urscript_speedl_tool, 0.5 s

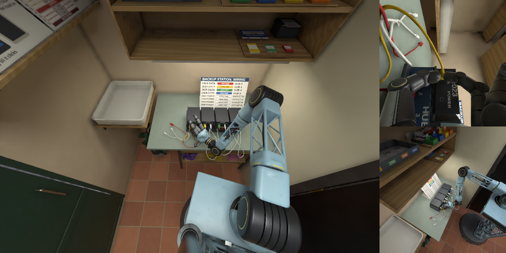R 2 894 591, -73 -3 68, 4 -100 0, 4, tips 0 -16 156, 30 126 155, 0 11 158, -30 126 155. Base. Camera 999, 0 83 55, 100 0 0

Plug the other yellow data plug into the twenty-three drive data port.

speedl(in_tool([-0.005, 0.001, -0.002, 0.01, 0.03, 0.00]), a=5)
rq_move(255)
set_thumb([0.000, 0.000, 0.000])
set_index([0.000, 0.000, 0.000])
set_middle([0.000, 0.000, 0.000])
set_ring([0.000, 0.000, 0.000])
set_base([0.000, 0.000, 0.000])
